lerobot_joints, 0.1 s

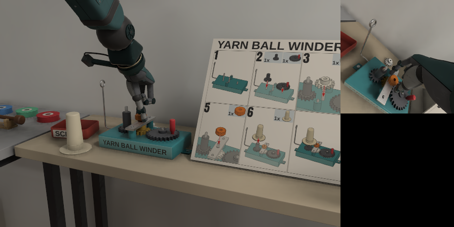R joints 13 30 101 11 0, 654 -126 824, 0 0 -100, 97 -23 0, 8, tips -3 30 125, 33 62 126, 7 44 72. Torso joints 479. Base. Camera -150 -388 1062, 94 22 -27, 22 -97 -2
{"j1.pos": 13.4, "j2.pos": 30.5, "j3.pos": 101.3, "j4.pos": 11.2, "j5.pos": -0.3, "grip.pos": 8, "thumb_x.pos": -3.4, "thumb_y.pos": 30.1, "thumb_z.pos": 124.7, "index_x.pos": 32.8, "index_y.pos": 61.9, "index_z.pos": 125.7, "middle_x.pos": 6.6, "middle_y.pos": 44.3, "middle_z.pos": 71.7, "t1.pos": 478.7, "forward.pos": 0.0, "left.pos": 0.0, "turn_left.pos": 0.0}

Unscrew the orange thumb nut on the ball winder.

{"j1.pos": 13.4, "j2.pos": 30.5, "j3.pos": 101.3, "j4.pos": 11.2, "j5.pos": -0.3, "grip.pos": 21, "thumb_x.pos": 10.6, "thumb_y.pos": 21.1, "thumb_z.pos": 124.7, "index_x.pos": 19.8, "index_y.pos": 69.9, "index_z.pos": 125.7, "middle_x.pos": 6.6, "middle_y.pos": 44.3, "middle_z.pos": 71.9, "t1.pos": 478.7, "forward.pos": 0.0, "left.pos": 0.0, "turn_left.pos": 0.0}
